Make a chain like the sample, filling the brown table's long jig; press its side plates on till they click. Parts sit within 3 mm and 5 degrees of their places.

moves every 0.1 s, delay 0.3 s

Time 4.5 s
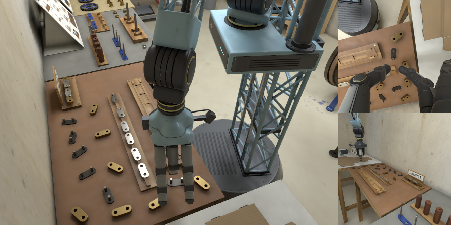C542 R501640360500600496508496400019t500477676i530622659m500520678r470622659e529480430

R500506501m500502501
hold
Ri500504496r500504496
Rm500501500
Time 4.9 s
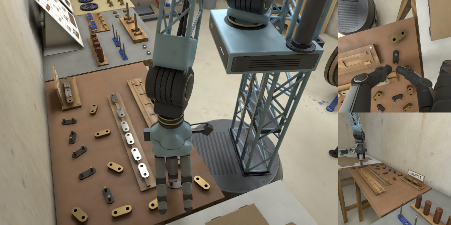C542 R501650360501600494507494400013t500480675i530622660m500516678r470622660e524486425

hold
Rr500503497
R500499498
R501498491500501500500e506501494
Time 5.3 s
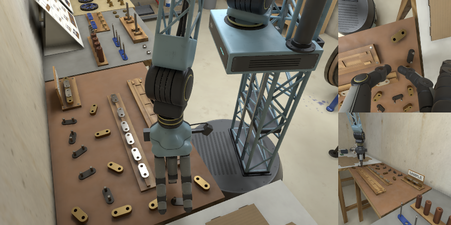C542 R501650360501600494507494400016t500479676i530622659m500518678r470622659e524486425

R503498483500502500500
R505499476500503500500
R504500473499504500500r500503497
R504501476499504500500
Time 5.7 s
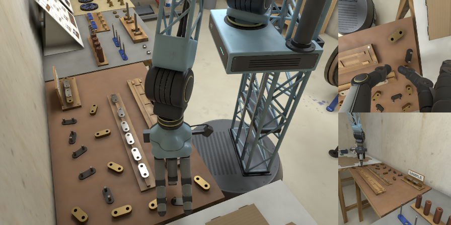C542 R501650358501600494506494400016t500479676i530622660m500518678r470621660e525486424

R504501483
R502500491500501501500r500503497
R500500498
hold
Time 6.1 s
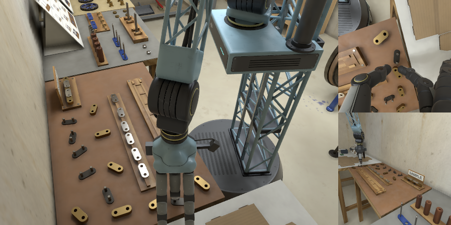C542 R503650347500600493501493400016t500479676i530622660m500518678r470620661e527489419

Rr500503497
hold
Rr500503497
R500505500r500506494
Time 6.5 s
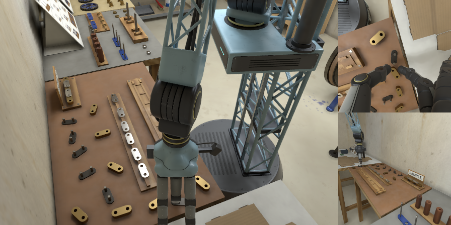C542 R503650346500600493501493400016t500479676i530622660m500518678r470619662e529490417

R500512499r500507494
R500518499
R500518499r500503497
R500515500r500503497
R500511500
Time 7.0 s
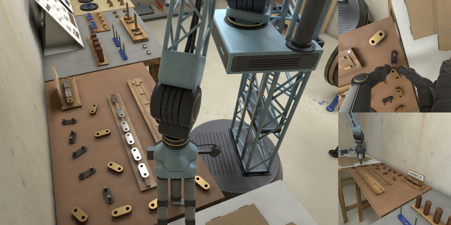C542 R503653346500600493501493400016t500479676i530622660m500518678r470620661e528493415

R500506500r500505496
hold
hold
Rt500501500i500503497r500501499
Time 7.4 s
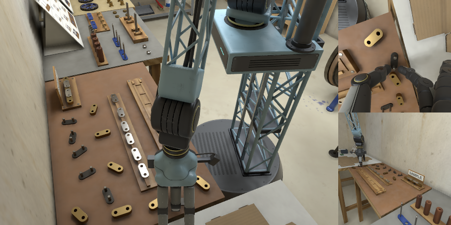C542 R503659345500600493501493400016t500479676i530622660m500518678r470621661e527495412

Rt500504500m500496500
Rt500505500m500495500
Rt500505500
Rt500505500m500495500
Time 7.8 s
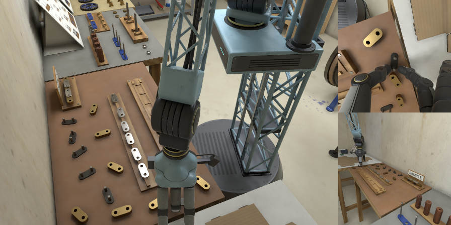C542 R503660345500600493501493400016t500479676i530622660m500518678r470625657e526496412

Rt500505500m500495500
Rt500501500m500499500
Rt500504498i500502498m500494497r500498502
Rt500507496i500498501m500489494r500494505
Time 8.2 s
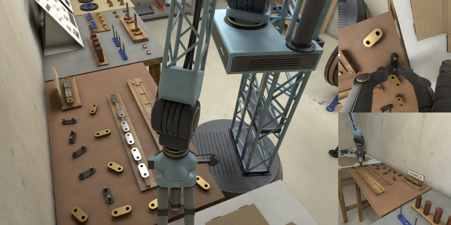C542 R503660345500600493501493400006t500484676i530621660m500513678r470625657e526496412

Rt500509495i500494504m500485493r500493506
Rt500509496i500493505m500486494r500492506
R500494501500501499500i500495504r500492506
R499486502i500498501r500492506
R497477510500503500500r500492505
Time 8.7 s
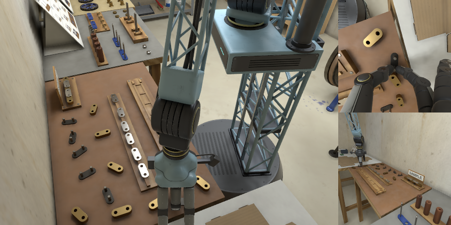C542 R503660345500600493501493400003t500486675i530615665m500512677r470620661e526496412

R494470522500506500500i500500499r500492505
R491471536500509500500r500492505
R487478547500510500500r500492505
R486487552501512500500i500505497r500492504
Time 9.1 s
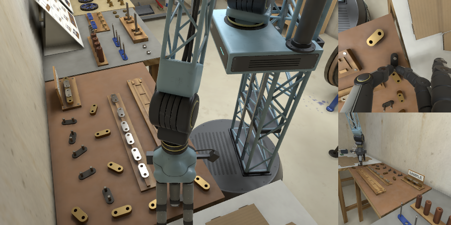C542 R503655347500600493499493400003t500486675i530606672m500512677r470611668e527492416

R486492553501514499500
R485496554501515499500
R484498555501515500500r500496502
R485499555501516500500
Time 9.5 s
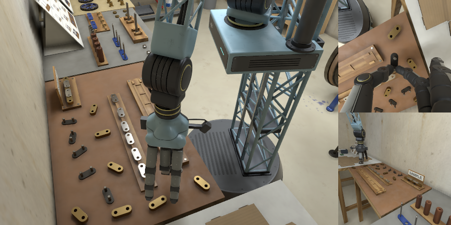C542 R498645365499600493484493402003t500486675i530603673m500512677r470601674e528481429

R486500554500517500500
R485500555500517500500
R485500554501517500500
R485500554501517500500
